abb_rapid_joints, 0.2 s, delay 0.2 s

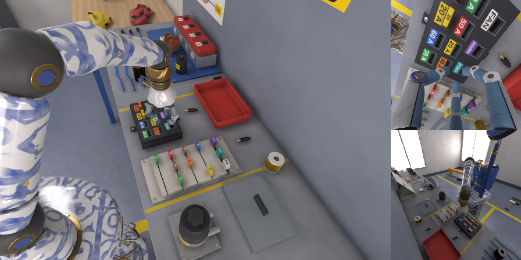R joints -40 25 11 96 -6 58 39, 381 350 88, 1 1 -100, 97 24 1, 28, tips 0 -22 147, 19 11 146, -19 11 146. Torso joints 477. Camera 384 -188 677, 13 62 -77, 99 -14 5
MoveAbsJ [-39.5,25.4,10.7,96.2,-5.8,58.1,38.6], vmax, fine, tool0;
g_MoveTo 28.2;
Set_thumb [0.0,-22.4,146.9];
Set_index [18.9,11.4,146.2];
Set_middle [-18.8,11.1,146.5];
Set_torso [477.0];

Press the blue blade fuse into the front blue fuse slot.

MoveAbsJ [-30.0,27.5,8.7,92.9,-5.3,59.4,26.4], vmax, fine, tool0;
g_MoveTo 28.1;
Set_thumb [0.0,-21.5,146.1];
Set_index [18.5,11.4,146.2];
Set_middle [-18.8,11.0,146.4];
